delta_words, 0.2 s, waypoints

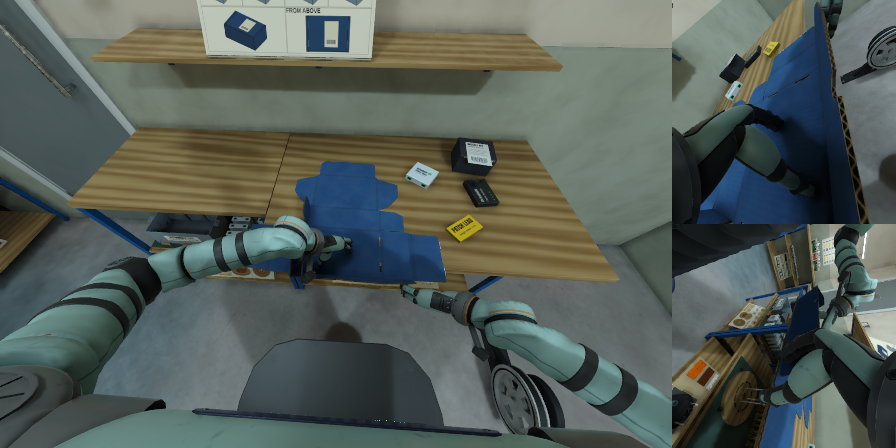R 202 563 175, 1 85 53, -97 -12 21, 52, tips 13 7 105, 18 72 106, 3 72 106. L -7 570 273, 0 100 0, -86 0 -50, 81, tips 12 11 103, 18 -89 104, 3 -89 105. Base. Head 3 49. Camera 1364, -1 83 56, 100 1 0

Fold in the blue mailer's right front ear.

R right 2 up 6 away 30 tipnear 4 ccw 4 tipleft 5 open 1t500500500i500500500m500500500 L down 2 tipaway 0t500500500i500500500m500500500 B500500500
